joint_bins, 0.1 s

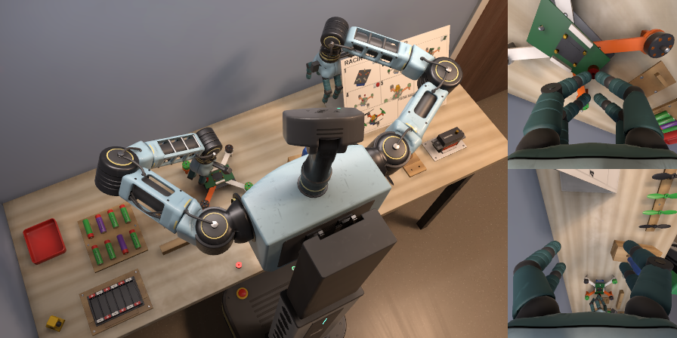R joints 103 68 -92 115 -82 97 47, 422 -281 269, 0 0 -100, -100 1 0, 85, tips 19 -51 131, 19 50 131, -19 51 131, -19 -50 131. L joints 98 37 -124 118 -108 66 -145, 401 149 70, 13 11 -99, -63 77 0, 4, tips 19 11 131, 19 -9 131, -19 -10 131, -19 10 131. Torso joints 734. Base. Camera -325 367 1477, 42 -24 -88, -45 -89 3

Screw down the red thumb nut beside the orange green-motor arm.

128 128 128 128 128 128 128 195 128 128 128 128 128 128 128 128 128 128 128 128 130 129 128 130 128 128 123 20 128 128 128 128 128 128 128 128 128 128 128 128 128 128 128 128
